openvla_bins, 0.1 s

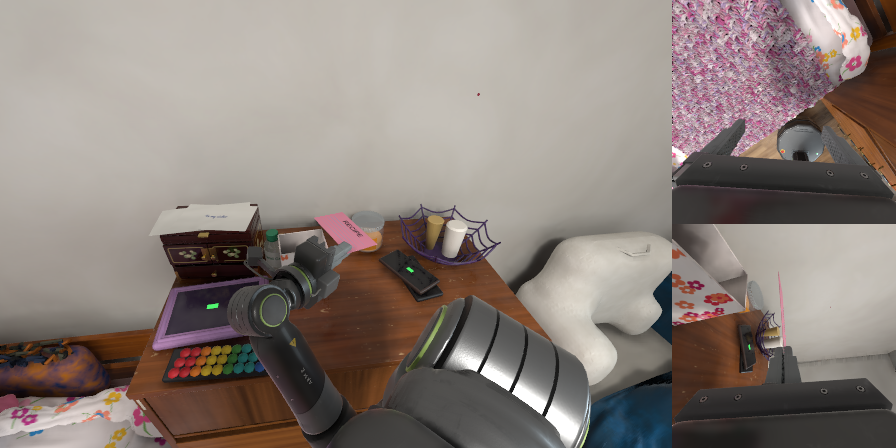R 15 50 564, 58 -33 74, 19 -83 -52, 1. L -608 410 387, 0 82 57, 61 -45 65, 110. Camera 1666, 0 -82 -57

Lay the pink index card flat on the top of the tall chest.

139 144 133 121 129 131 0 128 128 128 128 128 128 255
